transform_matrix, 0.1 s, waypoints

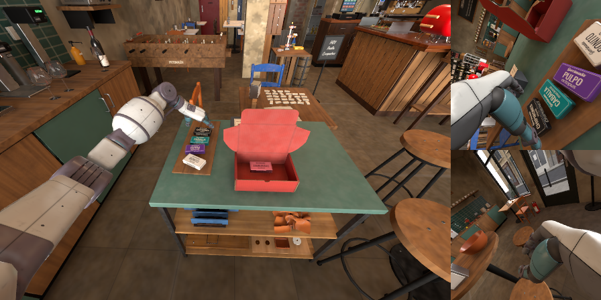R 454 -590 1192, 60 -63 -50, -78 -60 -17, 30, tips 21 33 153, 30 83 155, 6 83 154. L 925 348 884, 46 5 -89, -12 99 0, 80, tips 21 10 153, 21 -126 154, 9 -54 93. Head 15 42. Camera 214 21 1405, 71 18 -68, 25 -97 0
right matrix: 0.192 -0.780 0.596 0.454 -0.489 -0.603 -0.631 -0.590 0.851 -0.170 -0.497 1.192; gripper: 0.030; thumb: 0.021 0.033 0.153; index: 0.030 0.083 0.155; middle: 0.006 0.083 0.154
left matrix: -0.881 -0.118 0.459 0.925 -0.105 0.993 0.054 0.348 -0.462 -0.001 -0.887 0.884; gripper: 0.080; thumb: 0.021 0.010 0.153; index: 0.021 -0.126 0.154; middle: 0.009 -0.054 0.093
head: 0.253 0.742

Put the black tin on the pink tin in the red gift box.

right matrix: 0.192 -0.780 0.596 0.454 -0.489 -0.602 -0.631 -0.590 0.851 -0.170 -0.497 1.192; thumb: 0.022 0.033 0.153
left matrix: -0.880 -0.124 0.459 0.939 -0.109 0.992 0.058 0.348 -0.463 0.000 -0.886 0.861; thumb: 0.021 0.011 0.153; middle: 0.009 -0.054 0.092
